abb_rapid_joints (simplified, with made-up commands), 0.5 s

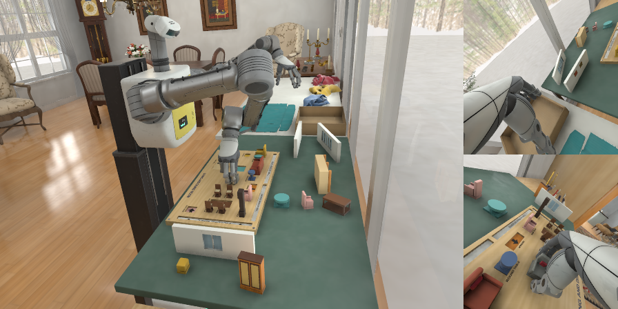R joints 104 27 -112 124 -82 85 20, 344 -126 34, 1 -1 -100, 0 -100 1, 43, tips 14 21 134, 26 80 136, 7 81 135, -11 45 63. L joints -5 81 34 115 99 -83 -8, 473 541 235, 0 0 -100, -87 50 0, 104, tips 9 10 133, 25 -112 135, 7 -113 135, -11 -113 131. Torso joints 638. Base. Camera 645 -1125 596, -26 87 -41, 96 25 -8
T_ROB_R: MoveAbsJ [104.0,26.9,-112.1,124.0,-82.4,85.2,20.3], v10, fine, tool0;
T_ROB_R: g_MoveTo 43.5;
T_ROB_R: Set_thumb [13.7,20.7,133.8];
T_ROB_R: Set_index [26.1,80.1,135.5];
T_ROB_R: Set_middle [6.6,80.6,135.4];
T_ROB_R: Set_ring [-10.6,45.4,63.5];
T_ROB_L: MoveAbsJ [-5.5,81.2,33.8,114.9,99.0,-82.7,-7.5], v10, fine, tool0;
T_ROB_L: g_MoveTo 103.7;
T_ROB_L: Set_thumb [8.8,10.0,133.1];
T_ROB_L: Set_index [24.9,-112.4,134.9];
T_ROB_L: Set_middle [6.5,-112.6,135.3];
T_ROB_L: Set_ring [-11.3,-113.2,131.3];
Set_torso [637.5];
Set_base [0.0,0.0,0.0];

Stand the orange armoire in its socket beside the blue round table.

T_ROB_R: MoveAbsJ [109.9,36.9,-108.8,128.7,-77.6,89.0,14.5], v150, fine, tool0;
T_ROB_R: g_MoveTo 44.4;
T_ROB_R: Set_thumb [13.4,19.8,133.8];
T_ROB_R: Set_index [26.1,80.6,135.5];
T_ROB_R: Set_middle [7.1,81.0,135.4];
T_ROB_R: Set_ring [-10.6,43.7,71.1];
T_ROB_L: MoveAbsJ [-5.4,81.3,33.8,115.0,98.9,-82.7,-7.4], v10, fine, tool0;
T_ROB_L: Set_thumb [8.8,9.9,133.1];
Set_base [0.1,0.1,0.0];
